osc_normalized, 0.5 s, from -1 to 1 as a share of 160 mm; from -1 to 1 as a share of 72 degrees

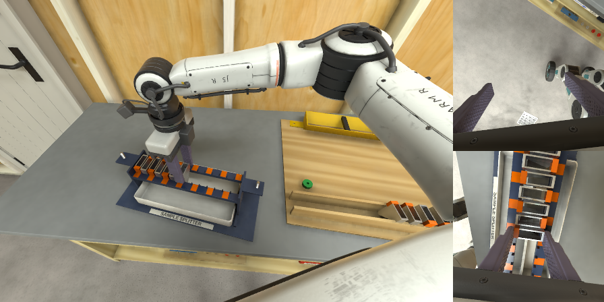R 463 2 127, 0 0 -100, 85 -53 0, 51. L 180 450 235, 0 0 -100, 29 -96 0, 128. Base. Head -17 48. Camera 145 -23 540, 63 -20 -75, -30 -96 0

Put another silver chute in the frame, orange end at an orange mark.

[-0.002, 0.001, -0.030, 0.000, 0.000, 0.000, 0.04, 0.000, 0.000, 0.000, 0.000, 0.000, 0.000, -1.00, 0.000, 0.000, 0.000, 0.000, 0.000]
